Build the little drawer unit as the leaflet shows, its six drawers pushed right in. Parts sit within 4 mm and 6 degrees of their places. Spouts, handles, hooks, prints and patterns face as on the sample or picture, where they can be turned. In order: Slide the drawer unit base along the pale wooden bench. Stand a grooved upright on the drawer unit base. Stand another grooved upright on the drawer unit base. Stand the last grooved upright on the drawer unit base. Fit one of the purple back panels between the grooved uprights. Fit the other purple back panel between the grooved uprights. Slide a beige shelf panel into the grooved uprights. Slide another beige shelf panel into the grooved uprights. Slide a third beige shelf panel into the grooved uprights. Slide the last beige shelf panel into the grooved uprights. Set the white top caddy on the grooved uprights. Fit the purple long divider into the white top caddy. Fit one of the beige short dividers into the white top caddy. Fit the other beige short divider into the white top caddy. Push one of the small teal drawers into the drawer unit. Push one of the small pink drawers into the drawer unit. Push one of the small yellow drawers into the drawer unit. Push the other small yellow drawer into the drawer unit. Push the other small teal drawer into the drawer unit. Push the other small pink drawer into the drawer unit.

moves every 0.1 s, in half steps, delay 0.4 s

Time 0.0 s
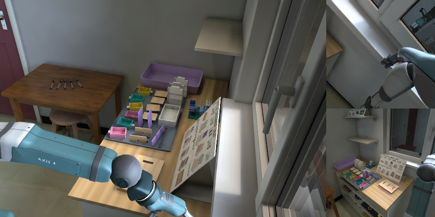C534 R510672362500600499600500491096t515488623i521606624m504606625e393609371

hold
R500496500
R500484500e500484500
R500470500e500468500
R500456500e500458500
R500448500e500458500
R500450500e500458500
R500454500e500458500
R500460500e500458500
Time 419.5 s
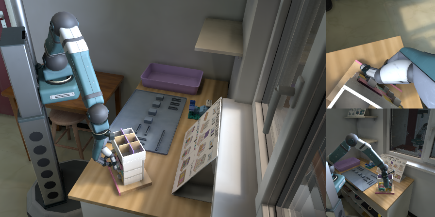C534 R456707452561578514428562469000t557546615i520551622m506541564e409585507

R485496495500504500500
R469492493500506500500
R451482507500508500500
R440474523500508500500
R449476530500506500500
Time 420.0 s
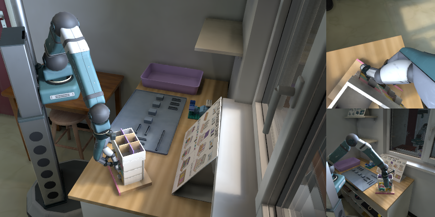C534 R457707452561578515428562469000t557546615i520551622m506541564e409585507

R466484523
R484492513
hold
hold
hold
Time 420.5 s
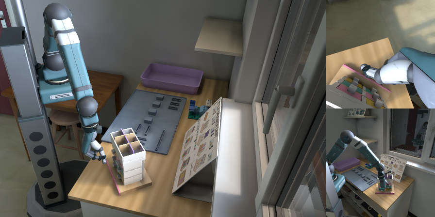C534 R444702455562578510426562473000t557546615i520551622m506541564e402578511

R493492499500498500500t469482509i496521503m501502509
R482482499498494501500t463465510i496533503
R465466499498490501500t467468506i496528502
R451454496496486502500t483479501m500502503
R446446496496482502500t491491499
R445446497494480502500
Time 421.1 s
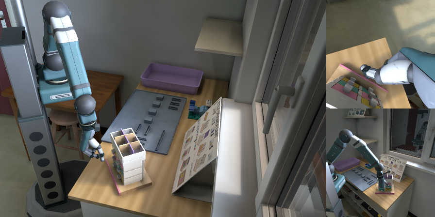C534 R443700456561578511426562473000t551542618i519556624m506541566e400576513

R445446497494482502500
R449450497496484502500
R460460497496486502500
R475474497498492501500
R488488498500496500500
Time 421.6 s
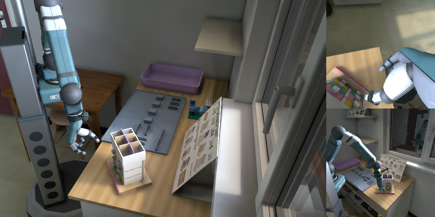C534 R430688456559579516430560461039t516510624i515584626m506544574e391569520

hold
R500500500500500500500
hold
hold
hold
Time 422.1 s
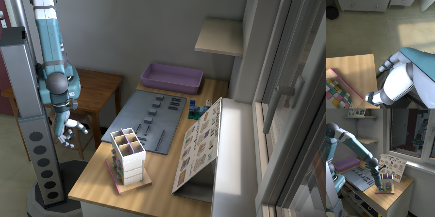C534 R421680455556580520434558453039t515509624i515584626m506544574e385565526

hold
hold
hold
hold
hold
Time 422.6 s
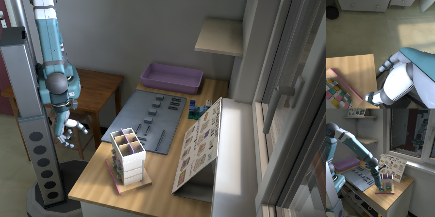C534 R421680455556580520434558453039t515509624i515584626m506544574e385565526

hold
hold
hold
hold
hold
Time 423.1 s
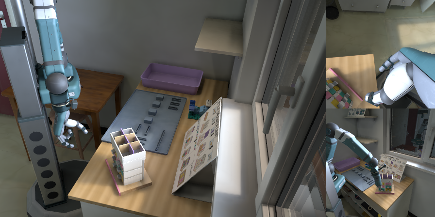C534 R421680455556580520434558453039t515509624i515584626m506544574e385565526

done
